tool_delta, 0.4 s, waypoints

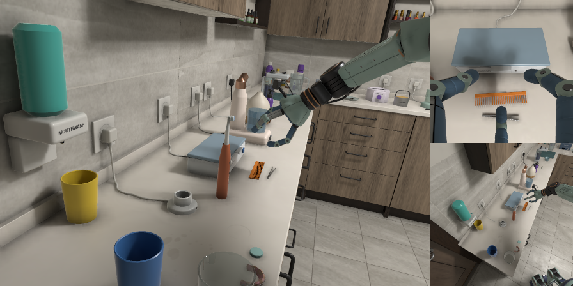R 166 271 902, -68 69 23, 61 36 70, 70, tips 0 -44 147, 38 22 147, -37 21 147. Camera 1240, 2 33 94, 100 -7 0

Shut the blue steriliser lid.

R502499482500499500501t500500500i500500500m500500500
